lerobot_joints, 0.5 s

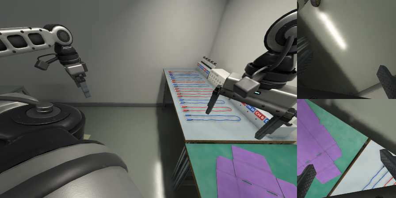R joints 101 7 -79 87 -80 102 -98, 401 36 322, 0 0 -100, 0 100 0, 110. L joints 65 131 -62 111 108 -93 -16, 159 554 300, 0 0 -100, 0 100 0, 110. Torso joints 432. Base. Head 46 37. Camera 100 63 540, 56 57 -60, 72 -70 0
{"right_j1.pos": 100.9, "right_j2.pos": 7.0, "right_j3.pos": -79.5, "right_j4.pos": 86.6, "right_j5.pos": -79.7, "right_j6.pos": 102.3, "right_j7.pos": -98.3, "right_grip.pos": 100, "left_j1.pos": 65.4, "left_j2.pos": 131.0, "left_j3.pos": -61.8, "left_j4.pos": 111.1, "left_j5.pos": 108.0, "left_j6.pos": -92.5, "left_j7.pos": -15.5, "left_grip.pos": 100, "t1.pos": 432.3, "forward.pos": 0.0, "left.pos": 0.0, "turn_left.pos": 0.0, "pan.pos": 45.9, "tilt.pos": 36.8}

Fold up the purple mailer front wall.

{"right_j1.pos": 100.8, "right_j2.pos": 7.3, "right_j3.pos": -79.5, "right_j4.pos": 86.9, "right_j5.pos": -79.7, "right_j6.pos": 102.3, "right_j7.pos": -98.3, "right_grip.pos": 100, "left_j1.pos": 65.3, "left_j2.pos": 130.8, "left_j3.pos": -61.7, "left_j4.pos": 111.2, "left_j5.pos": 108.0, "left_j6.pos": -92.5, "left_j7.pos": -15.2, "left_grip.pos": 100, "t1.pos": 432.3, "forward.pos": 6.0, "left.pos": -0.3, "turn_left.pos": -10.3, "pan.pos": 45.8, "tilt.pos": 36.8}
